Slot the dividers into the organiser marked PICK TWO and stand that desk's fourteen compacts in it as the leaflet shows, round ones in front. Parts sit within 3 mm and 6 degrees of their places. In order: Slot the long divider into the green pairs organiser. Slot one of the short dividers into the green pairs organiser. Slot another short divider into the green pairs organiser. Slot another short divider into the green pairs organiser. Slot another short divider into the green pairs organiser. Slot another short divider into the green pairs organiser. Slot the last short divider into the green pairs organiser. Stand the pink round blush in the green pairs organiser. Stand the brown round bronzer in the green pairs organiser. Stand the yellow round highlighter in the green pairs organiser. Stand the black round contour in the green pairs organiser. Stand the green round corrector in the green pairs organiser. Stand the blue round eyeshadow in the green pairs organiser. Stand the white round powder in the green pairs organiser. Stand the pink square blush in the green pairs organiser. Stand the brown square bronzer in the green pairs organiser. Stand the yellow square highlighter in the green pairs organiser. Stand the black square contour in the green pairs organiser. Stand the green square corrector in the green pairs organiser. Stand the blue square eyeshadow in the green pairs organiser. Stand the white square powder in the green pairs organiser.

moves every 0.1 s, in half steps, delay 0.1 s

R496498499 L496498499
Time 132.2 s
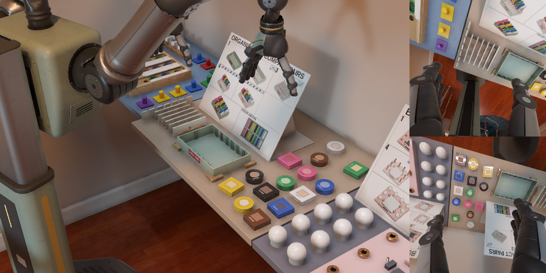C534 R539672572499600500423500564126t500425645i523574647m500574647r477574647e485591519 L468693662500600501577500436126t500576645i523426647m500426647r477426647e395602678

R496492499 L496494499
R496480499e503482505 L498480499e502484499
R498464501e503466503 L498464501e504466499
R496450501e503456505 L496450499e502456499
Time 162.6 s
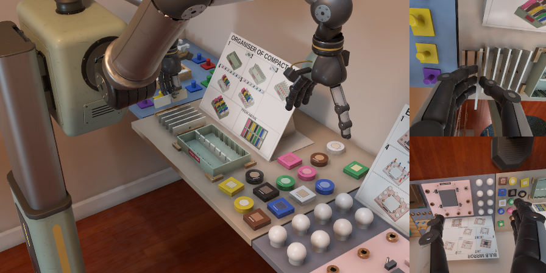C534 R558651494499600500447500585126t500425645i523574647m500574647r477574647e490569460 L466733674502600497554496416000t500510644i523493646m500493646r477493646e400628693

L540496433502500504500e578492485
L548498419501500506500
L551498414501500506500
L551500411502500504500
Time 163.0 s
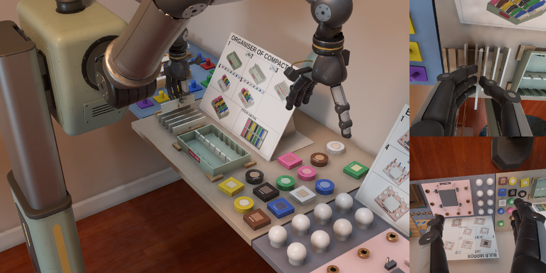C534 R558651494499600500447500585126t500425645i523574647m500574647r477574647e490569460 L474733661499600498554499416000t500510644i523493646m500493646r477493646e415627691

L551500411502500504500
L550500416502500504500
L552498412501500506500
L551498411501500506500e592496435
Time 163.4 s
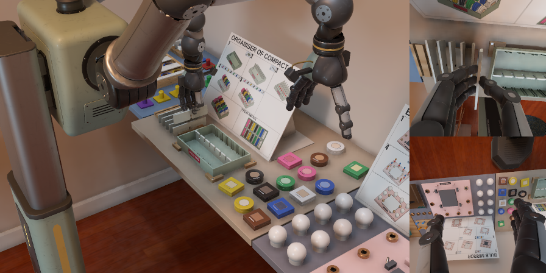C534 R558651494499600500447500585126t500425645i523574647m500574647r477574647e490569460 L486733642496600500554502416000t500510644i523493646m500493646r477493646e436629682

L550500413e587482425
L551500414501502503500e582486417
L547500416501500506500
L551496414502500504500
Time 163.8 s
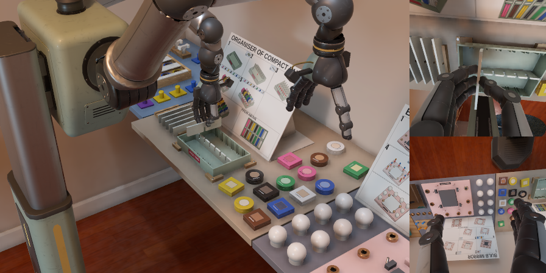C534 R558652494499600500447499585126t500425645i523574647m500574647r477574647e490570460 L497734623492600501553505416000t500510644i523493646m500493646r477493646e455627666

L549498413502500504500e567492400
L548500415t500477487m500514493r500515492e559488398
L542500429501500503500e543502416
L528504447
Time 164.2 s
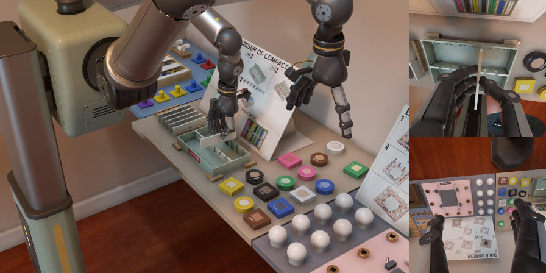C534 R558651494499600500447500584126t500425645i523574647m500574647r477574647e490569460 L509733604488599503553508416000t500510644i523493646m500493646r477493646e469626646

L515504472
L504504490500500500500
L499506497
L498504499
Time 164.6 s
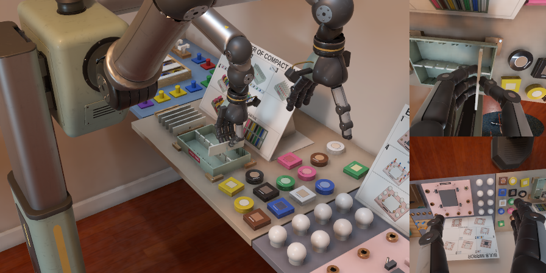C534 R558651494499600500447499585126t500425645i523574647m500574647r477574647e490569460 L514735597487599503553510416000t500510644i523493646m500493646r477494646e473628638

L498502499
hold
L497500501
hold
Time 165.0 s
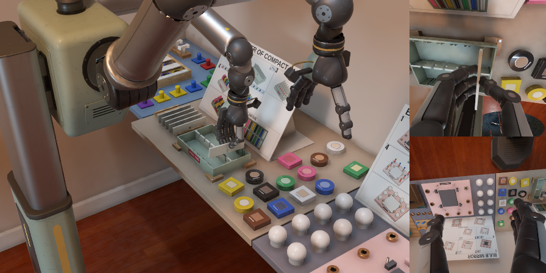C534 R558651494499600500447499585126t500425645i523574647m500574647r477574647e490569460 L514736596487599503553510416000t500510644i523493646m500493646r477494646e474628637

hold
hold
hold
L497500501
hold
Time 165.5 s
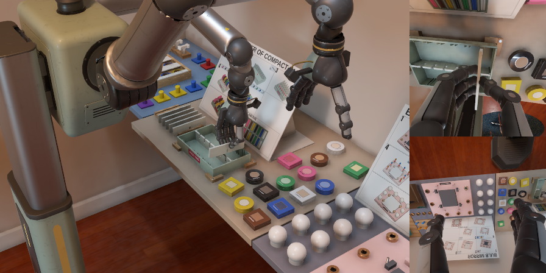C534 R558651494499600500447499585126t500425645i523574647m500574647r477574647e490569460 L514736596487599503553510416000t500510644i523493646m500493646r477494646e473628637

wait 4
L494498501
hold
hold
hold
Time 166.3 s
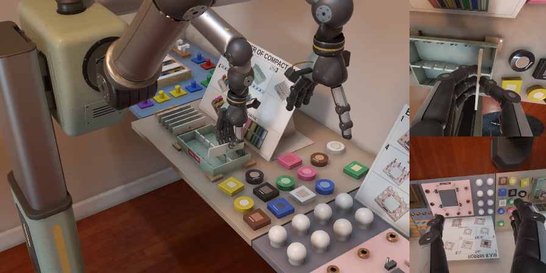C534 R558651494499600500447499585126t500425645i523574647m500574647r477574647e490569460 L513736597487599503553509416000t500510644i523493646m500493646r477494646e473629637

hold
L492502502500502500500
L490506501
L492508502498502499500
L496508502
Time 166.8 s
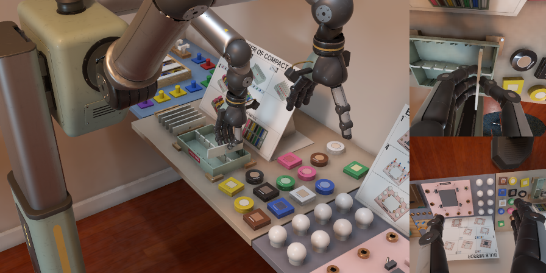C534 R558651494499600500447499585126t500425645i523574647m500574647r477574647e490569460 L513737597487599503552509415000t500510644i523493646m500493646r477494646e473629638

L497508501
L497508501
L497508501
L497506501
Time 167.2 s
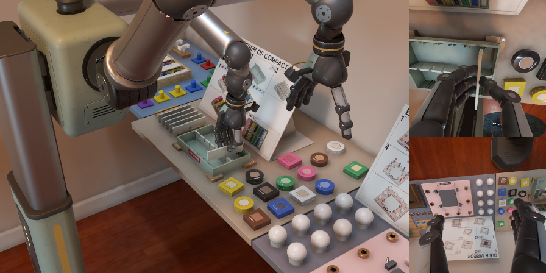C534 R558651494499600500447499585126t500425645i523574647m500574647r477574647e490569460 L512739597487599502552509415000t500510644i523493646m500493646r477494646e473630638

L499504502t500478488
L501504503501500498500
L501504503503500495500
L499506502504500493500
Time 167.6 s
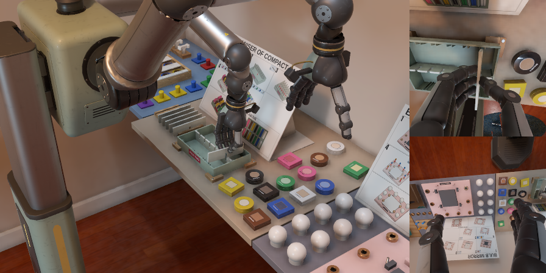C534 R558651494499600500447499585126t500425645i523574647m500574647r477574647e490569460 L513740597488599503552509415000t500510644i523493646m500493646r477494646e473631638

L498506503504500493500
L496506502504500493500
L494508501504500493500
L493512500504498493500
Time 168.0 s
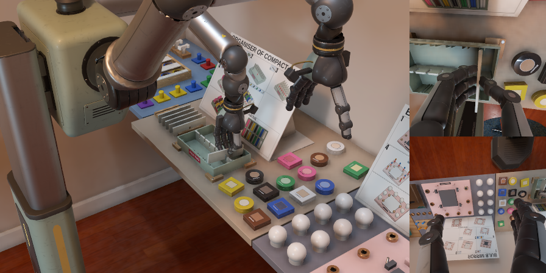C534 R558651494499600500447499585126t500425645i523574647m500574647r477574647e490569460 L513741597492600506552509415000t500510644i523493646m500493646r477494645e473631638

L493512500503498495500
L494512499502500497500
L494514501
L494514501
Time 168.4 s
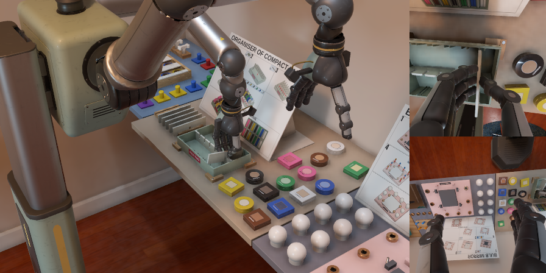C534 R558651494499600500447499585126t500425645i523574647m500574647r477574647e490569460 L512744596495600507553509415000t500510644i523492647m500493646r477495645e473632638

L497498501500500500500
hold
L497500501501500498500
Li500515492m500515493r500513494
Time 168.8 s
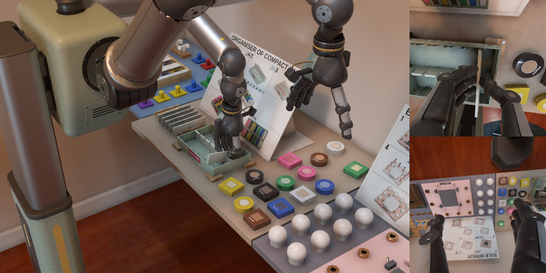C534 R558651494499600500447499585126t500425645i523574647m500574647r477574647e490569460 L512744596494600507552509415000t500510644i523492647m500493646r477494645e473632638

hold
hold
hold
L496502500503500499500
L496504500504500498500
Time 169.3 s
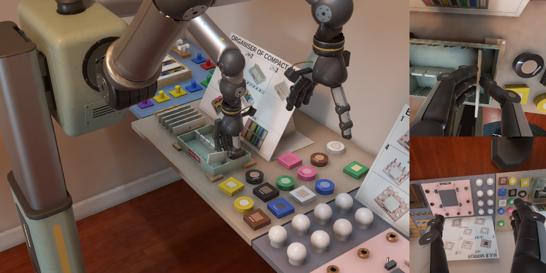C534 R558651494499600500447499585126t500425645i523574647m500574647r477574647e490569460 L512743596495600507553509415000t500510644i523492647m500493646r477494645e473632638

L497508501
L496512502
L496516502
L496520502
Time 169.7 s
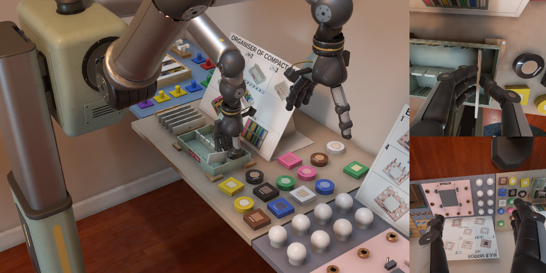C534 R558651494499600500447499585126t500425645i523574647m500574647r477574647e490569460 L512744596495600508553509416000t500510644i523492647m500493646r477494645e474632637

L497498501t500477486i500514493m500513494r500512495
L496498502
hold
hold
